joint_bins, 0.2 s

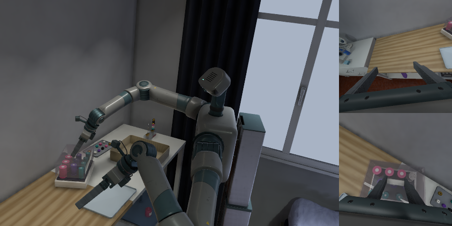R joints 97 25 -112 85 72 -55 -121, 795 -121 166, 46 7 -88, 16 -99 0, 59. L joints -6 76 39 141 -109 95 29, 470 491 370, 67 11 -73, -8 -97 -22, 128. Torso joints 729. Base. Camera 139 1345 1059, 9 -93 -36, -99 -14 10

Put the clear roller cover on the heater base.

124 127 127 127 124 130 130 98 128 128 128 128 128 128 128 255 128 128 128 128
